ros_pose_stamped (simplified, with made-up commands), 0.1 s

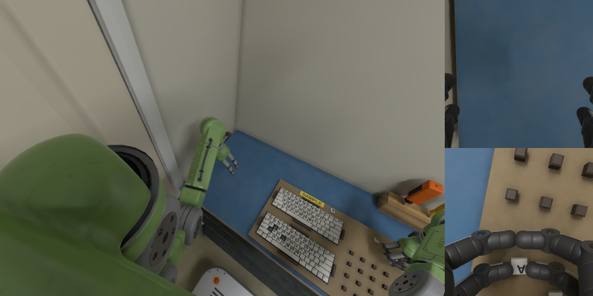R 546 -417 32, -22 -5 -97, -24 97 0, 0, tips 18 -9 128, 18 5 126, -18 14 131, -18 -14 131. L 489 331 134, 21 0 -98, 0 -100 0, 126, tips 18 74 147, 18 -74 147, -18 -74 147, -18 74 147. Base. Camera 98 45 791, 53 38 -75, 58 -81 0
right_pose: {position: {x: 0.5461, y: -0.4168, z: 0.0316}, orientation: {x: 0.118, y: -0.987, z: 0.014, w: 0.113}}
right_gripper: {position: 0.0000}
right_thumb: {thumb_x: 0.0184, thumb_y: -0.0088, thumb_z: 0.1278}
right_index: {index_x: 0.0184, index_y: 0.0046, index_z: 0.1261}
right_middle: {middle_x: -0.0184, middle_y: 0.0137, middle_z: 0.1312}
right_ring: {ring_x: -0.0184, ring_y: -0.0137, ring_z: 0.1310}
left_pose: {position: {x: 0.4890, y: 0.3313, z: 0.1341}, orientation: {x: -0.995, y: 0.000, z: -0.104, w: 0.000}}
left_gripper: {position: 0.1261}
left_thumb: {thumb_x: 0.0184, thumb_y: 0.0740, thumb_z: 0.1466}
left_index: {index_x: 0.0184, index_y: -0.0740, index_z: 0.1466}
left_middle: {middle_x: -0.0184, middle_y: -0.0740, middle_z: 0.1466}
left_ring: {ring_x: -0.0184, ring_y: 0.0741, ring_z: 0.1465}
base: {forward: 0.0000, left: 0.0000, turn_left: 0.000}

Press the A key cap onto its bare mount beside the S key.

right_pose: {position: {x: 0.5395, y: -0.4011, z: 0.0404}, orientation: {x: 0.113, y: -0.987, z: 0.013, w: 0.113}}
right_thumb: {thumb_x: 0.0184, thumb_y: -0.0108, thumb_z: 0.1288}
right_index: {index_x: 0.0184, index_y: 0.0086, index_z: 0.1281}
right_middle: {middle_x: -0.0184, middle_y: 0.0077, middle_z: 0.1282}
right_ring: {ring_x: -0.0184, ring_y: -0.0077, ring_z: 0.1280}
left_pose: {position: {x: 0.4892, y: 0.3312, z: 0.1340}, orientation: {x: -0.995, y: 0.000, z: -0.104, w: 0.000}}
base: {forward: -0.0001, left: 0.0000, turn_left: 0.000}
